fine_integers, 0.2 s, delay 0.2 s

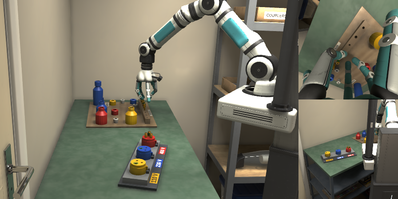R 644 -7 120, 0 0 -100, 92 39 0, 21, tips 0 -18 146, 113 -37 129, 11 15 147, -11 15 147, -112 -36 129. Base. Camera -265 1391 581, 51 -81 -27, -84 -55 4
64405,-655,12017,-17308,-26193,15,2070,0,-1817,14623,11273,-3655,12928,1090,1478,14673,-1123,1473,14700,-11244,-3642,12936,0,0,0

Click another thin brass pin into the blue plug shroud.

66100,-2997,9780,-17152,-26365,9,2047,0,-1760,14583,11211,-3660,12961,1091,1463,14675,-1129,1493,14627,-11254,-3649,12925,-4,5,-1
